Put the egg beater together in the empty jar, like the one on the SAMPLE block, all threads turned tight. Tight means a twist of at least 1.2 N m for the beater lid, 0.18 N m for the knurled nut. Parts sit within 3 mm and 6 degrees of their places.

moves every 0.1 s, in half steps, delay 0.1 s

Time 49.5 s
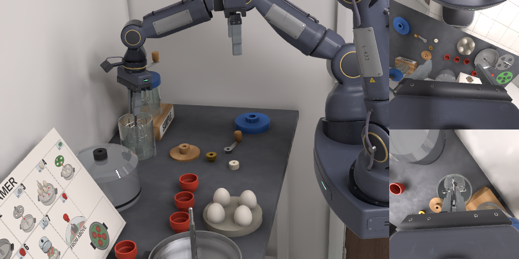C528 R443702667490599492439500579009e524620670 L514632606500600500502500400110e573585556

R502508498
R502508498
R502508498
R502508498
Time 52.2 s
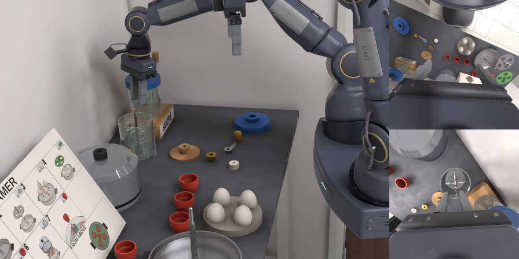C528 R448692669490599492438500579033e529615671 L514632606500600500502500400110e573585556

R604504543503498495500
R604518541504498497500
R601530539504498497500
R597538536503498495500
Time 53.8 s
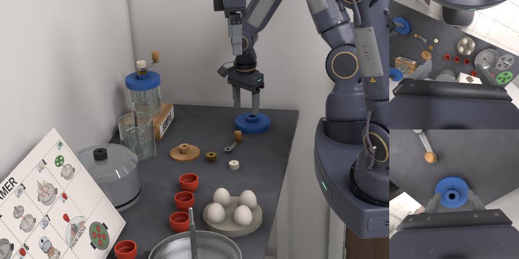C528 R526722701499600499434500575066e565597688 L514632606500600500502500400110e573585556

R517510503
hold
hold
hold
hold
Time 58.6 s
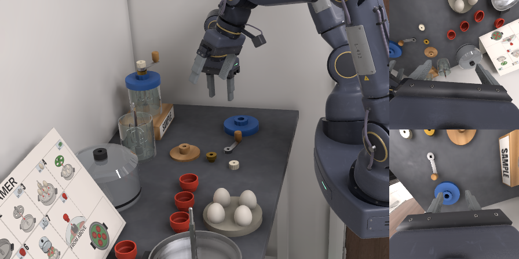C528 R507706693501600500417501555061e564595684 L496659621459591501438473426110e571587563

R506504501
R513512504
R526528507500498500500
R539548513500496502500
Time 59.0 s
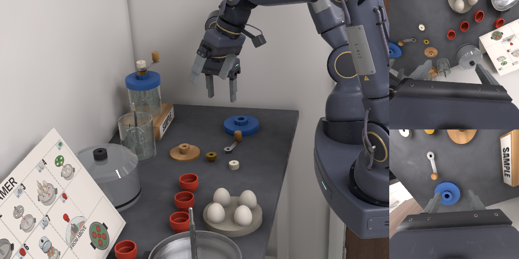C528 R508708694501600500417501555066e564595684 L496659621459591501438473426110e571587563

R551560519
R553564520500496500500
R544554516
R531536510
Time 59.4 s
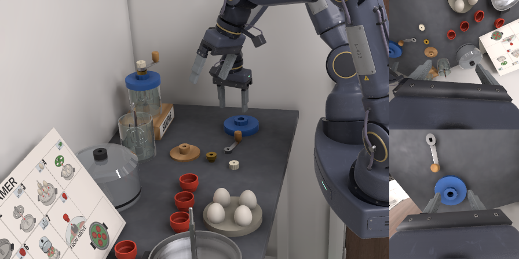C528 R517720697500600500415501553066e562598688 L496659621459591501438473426110e571587563

R519518504502498502500
R508506500
R504500499500500500500
hold
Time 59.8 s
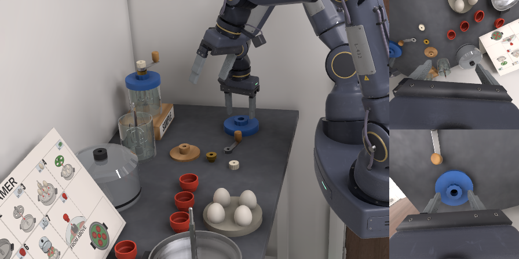C528 R521725699500600500414500552066e560599689 L496659621459591501438473426110e571587563

hold
R500508498
R500520498
R502526498
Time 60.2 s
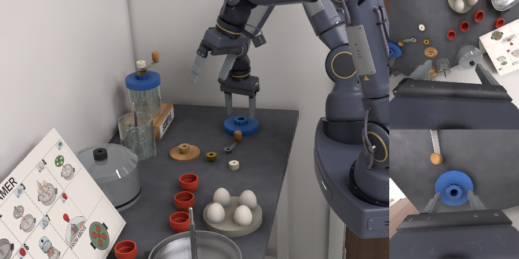C528 R521726699500600500415500552066e560600690 L496659621459591501438473426110e571587563

R502522498
R504512497
hold
hold
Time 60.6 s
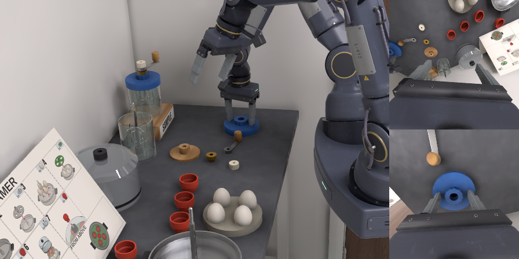C528 R521731699500600500415500552066e556602691 L496660621459591501438473426110e571587563

R502498498500500500460
R500500498500500500460
R500500498500500502460
R502498498500500502460
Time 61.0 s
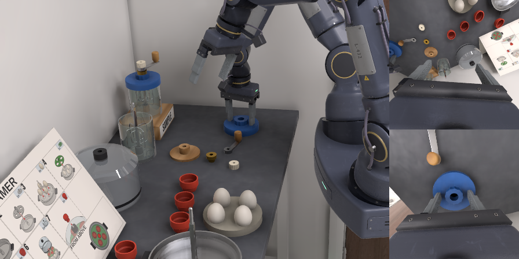C528 R521731699500600500415500552058e556603691 L496659621459591501438473426110e571587563

R504496499500500500460
R502498500500500500490
R502498498500500500490
R502498498500500500490
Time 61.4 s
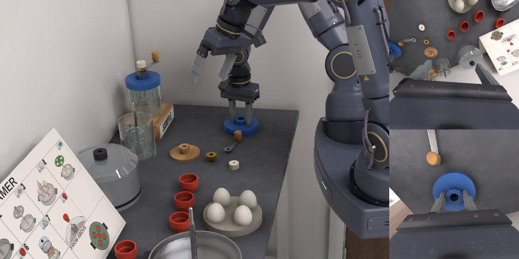C528 R521731699500600500415500552042e556603691 L496659621459591501438473426110e571587563

hold
hold
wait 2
R502486498
R502470498 L502500498
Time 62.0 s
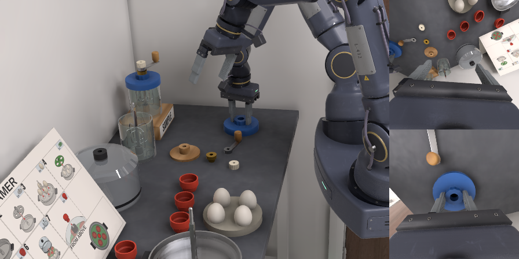C528 R521731699500600500415500552042e556603691 L496659621459591501438473426110e571587563

R497446496 L498508502497506505500
R488430492500496500500 L491518508489512508500
R462424483500490500500 L479536518481520516500
R435428472500484500500 L469552529474528521500
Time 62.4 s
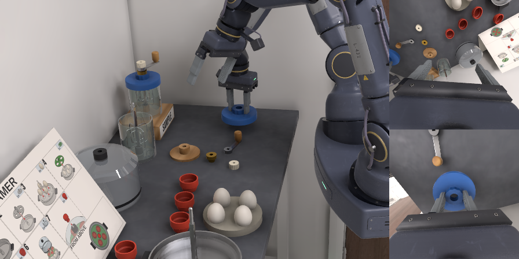C528 R520721699500600500414500551042e563598688 L495661622457590500436469430110e570587565

R417436463500480500500 L463562532466538525500
R413444460500478500500 L463560530462542524500
R413446460500478500500 L467556529460544522500
R413446462500478500500 L471550528457544521500
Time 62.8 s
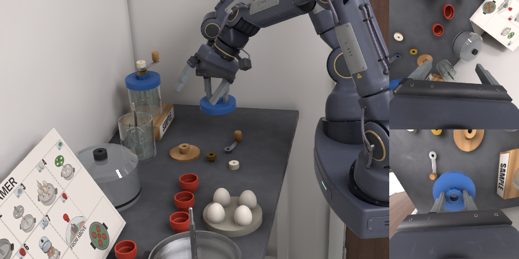C528 R501706691500600500407500537042e562596685 L487675630440580492428442463110e567592579

R413444460500478500500 L473548528455544519500
R413446460500478502500 L473544528456544517500
R413446462500478502500 L474544525456544517500
R413446462500476500500 L474542525456544517500
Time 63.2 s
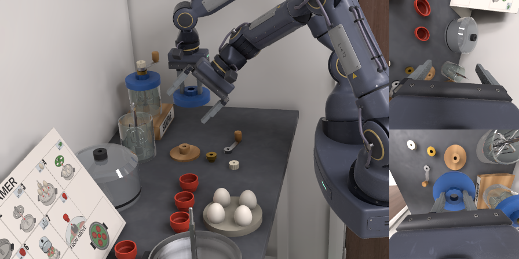C528 R482695683500600500402500521042e553599683 L480686636427568489431428509110e566600593

R413446462500476500500 L477540527456544517500
R413448460500478502500 L476538525456544517500
R410458458500478502500 L478538525454544517500
R406470457500476502500 L480536524454544517500
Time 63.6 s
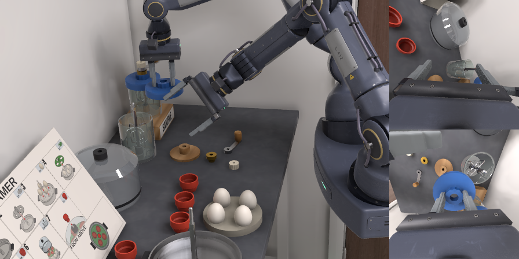C528 R463684675500600500400501504042e541606678 L474695642417555494450431553110e566609604

R409486461500476502500 L481536526457544519500
R420498467500480502500 L480534524459544520500
R449510477500486502500 L483534526457544521500
R477518488 L483532526458544523500
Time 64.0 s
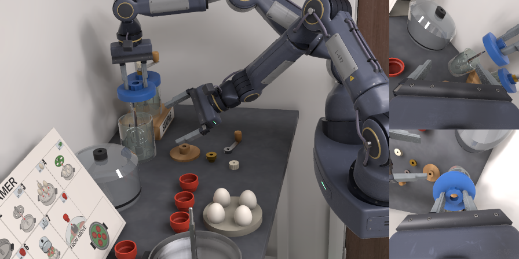C528 R446682668501600500401501489042e525620670 L470702647411545504477446581110e569620614

R495512495 L483532528460546524500
L483532526460546526500
L483530526463544528500
L487528525467542527500
